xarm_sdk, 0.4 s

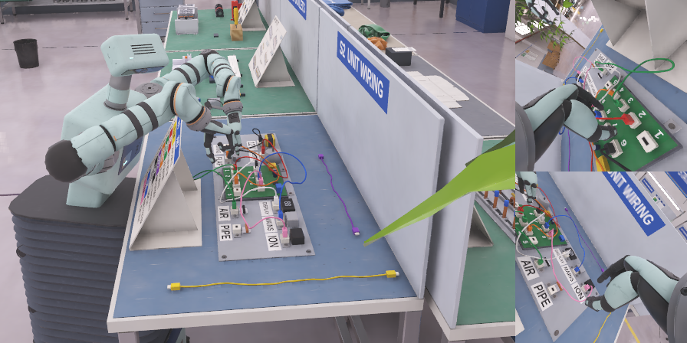R 483 -252 1054, 4 2 -100, 82 57 4, 19, tips 13 17 105, 13 61 105, 5 36 62. L 434 149 910, 9 7 -99, -34 94 3, 22, tips 13 -16 104, 12 -65 105, 5 -36 63. Base. Camera 824 -1625 1660, -16 89 -42, 99 17 -2
right.set_servo_cartesian([483.3, -252.2, 1054.3, 177.5, 0.3, 125.0])
right.set_gripper_position(199)
right.move_thumb(12.7, 17.3, 104.8)
right.move_index(13.0, 61.1, 105.2)
right.move_middle(5.4, 36.4, 62.2)
left.set_servo_cartesian([433.5, 148.9, 909.6, 178.2, 6.1, -160.5])
left.set_gripper_position(235)
left.move_thumb(12.5, -15.8, 104.5)
left.move_index(11.9, -64.9, 105.2)
left.move_middle(5.5, -36.4, 62.6)
base.move(0.0, 0.0, 0.0)

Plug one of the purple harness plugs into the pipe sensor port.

right.set_servo_cartesian([483.0, -252.1, 1054.2, 177.5, 0.3, 125.0])
right.set_gripper_position(196)
right.move_thumb(12.9, 17.4, 104.8)
right.move_index(13.0, 61.0, 105.2)
right.move_middle(5.3, 36.5, 61.6)
left.set_servo_cartesian([513.7, 196.3, 963.4, 169.9, 16.0, -137.9])
left.set_gripper_position(211)
left.move_thumb(12.4, -16.0, 104.4)
left.move_index(12.0, -62.3, 105.3)
left.move_middle(5.5, -36.4, 63.1)
base.move(0.0, 0.1, 0.0)
